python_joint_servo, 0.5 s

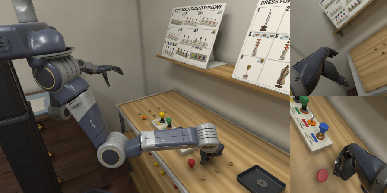R joints 41 32 -13 62 43 -78 -61, 534 -364 19, -2 8 -100, 87 50 3, 10, tips 18 29 107, 18 63 108, 7 44 65, -10 41 59, -22 41 53. L joints 22 -7 30 127 52 -72 -43, 399 350 201, 50 0 -87, -87 0 -50, 96, tips 15 12 123, 21 -106 124, 4 -106 125, -13 -107 122, -28 -104 102. Torso joints 587. Base. Camera 93 -819 589, 36 84 -41, 90 -43 -8
right.servo_j([0.716, 0.558, -0.232, 1.090, 0.743, -1.357, -1.056])
right.gripper.move(0.010)
right.move_thumb(0.018, 0.029, 0.107)
right.move_index(0.018, 0.063, 0.108)
right.move_middle(0.007, 0.044, 0.065)
right.move_ring(-0.010, 0.041, 0.059)
right.move_little(-0.022, 0.041, 0.053)
left.servo_j([0.384, -0.120, 0.517, 2.221, 0.899, -1.259, -0.753])
left.gripper.move(0.096)
left.move_thumb(0.015, 0.012, 0.123)
left.move_index(0.021, -0.106, 0.124)
left.move_middle(0.004, -0.106, 0.125)
left.move_ring(-0.013, -0.107, 0.122)
left.move_little(-0.028, -0.104, 0.102)
torso.move(0.587)
base.move(0.000, 0.000, 0.000)

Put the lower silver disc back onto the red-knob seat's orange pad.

right.servo_j([0.716, 0.575, -0.230, 1.179, 0.735, -1.436, -0.987])
right.gripper.move(0.000)
right.move_thumb(0.019, 0.037, 0.103)
right.move_index(0.020, 0.052, 0.103)
right.move_middle(0.007, 0.045, 0.062)
right.move_ring(-0.010, 0.043, 0.056)
right.move_little(-0.022, 0.042, 0.051)
